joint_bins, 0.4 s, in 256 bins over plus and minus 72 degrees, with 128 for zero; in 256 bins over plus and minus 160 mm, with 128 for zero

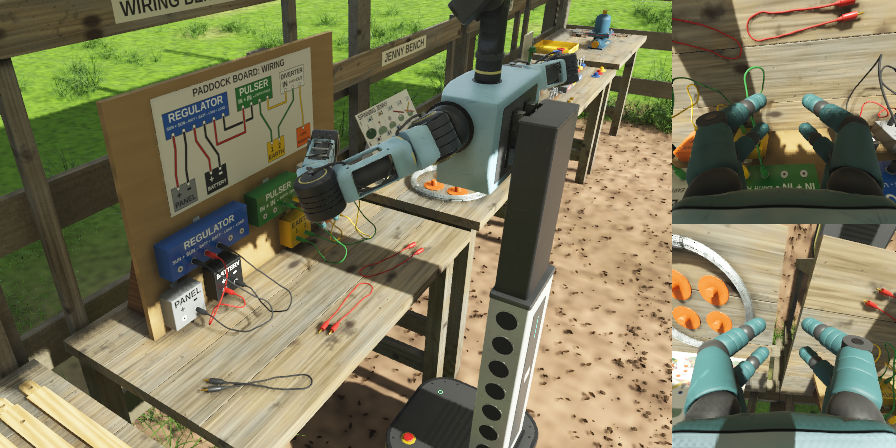R joints 90 110 -109 133 76 -72 -76, 298 -403 237, 6 2 -100, -18 98 1, 36, tips 19 -26 131, 19 26 131, -19 26 131, -19 -26 131. L joints 58 60 -72 124 69 -88 -33, 394 199 239, 5 -1 -100, 9 100 -1, 36, tips 19 26 131, 19 -26 131, -19 -26 131, -19 26 131. Torso joints 856. Base. Camera -414 1303 992, 50 -71 -49, -83 -56 -2

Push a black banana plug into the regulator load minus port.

128 128 128 128 128 128 128 82 128 128 128 128 128 128 128 128 128 128 128 128 118 174 130 141 136 153 98 82 128 128 128 128 128 128 128 128 128 128 128 128 128 128 128 128
